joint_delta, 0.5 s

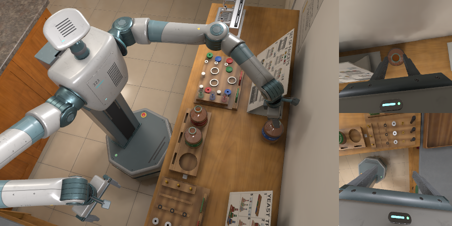R joints -10 122 12 124 118 -73 36, 427 -431 383, 0 0 -100, 0 -100 0, 128. L joints 90 25 -99 53 -97 70 -134, 862 281 203, 29 7 -95, 26 -97 0, 54. Torso joints 744. Base. Camera 819 -334 1345, -34 31 -89, 84 52 -14

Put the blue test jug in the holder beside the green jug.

L488498498495496488501500 B500500500
